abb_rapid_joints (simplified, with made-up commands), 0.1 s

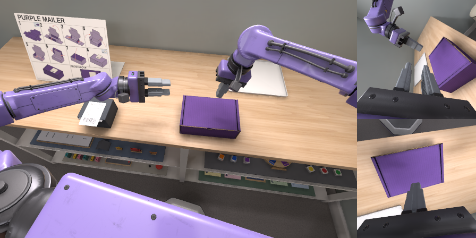R joints 104 21 73 82 -43 -84 70, 539 -14 1053, -3 21 -98, -17 96 21, 0. L joints 72 82 85 117 12 -37 3, 482 167 1086, 37 -92 -13, -31 1 -95, 26. Torso joints 833. Base. Head 16 59. Camera 116 19 1533, 49 14 -86, 28 -96 0
T_ROB_R: MoveAbsJ [103.7,20.7,73.1,81.9,-42.8,-84.4,70.5], v10, fine, tool0;
T_ROB_R: g_MoveTo 0.0;
T_ROB_L: MoveAbsJ [72.5,81.8,85.4,117.2,12.5,-36.7,3.0], v10, fine, tool0;
T_ROB_L: g_MoveTo 25.6;
Set_torso [832.9];
Set_base [0.0,0.0,0.0];
Set_head [16.2,59.1];

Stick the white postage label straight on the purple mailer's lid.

T_ROB_R: MoveAbsJ [102.8,19.2,73.8,80.1,-46.6,-86.1,59.2], v80, fine, tool0;
T_ROB_L: MoveAbsJ [68.0,94.1,82.2,124.0,22.3,-35.2,-14.2], v500, fine, tool0;
T_ROB_L: g_MoveTo 26.5;
Set_base [-0.1,0.0,0.0];
